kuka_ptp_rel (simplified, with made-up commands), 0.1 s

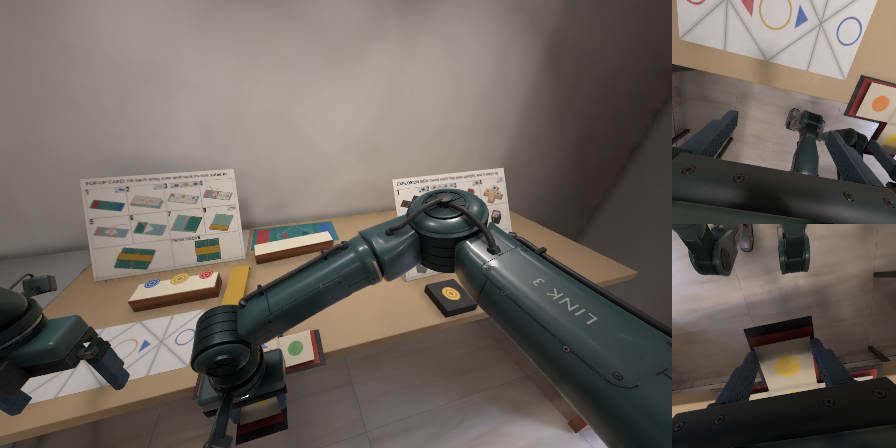R joints 97 -10 -109 98 91 -71 -84, 303 113 818, 6 -2 -100, -20 98 -3, 65. L joints 91 92 -87 131 -87 93 50, 303 364 912, 0 0 -100, 19 -98 0, 110. Torso joints 325. Base. Camera 120 -6 1278, 86 -6 -50, -6 -100 0

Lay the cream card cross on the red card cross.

R: PTP_REL {A1 0.14, A2 -0.26, A3 -0.12, A4 0.01, A5 -0.22, A6 -0.13, A7 0.35}
R: GRIP(80.3)
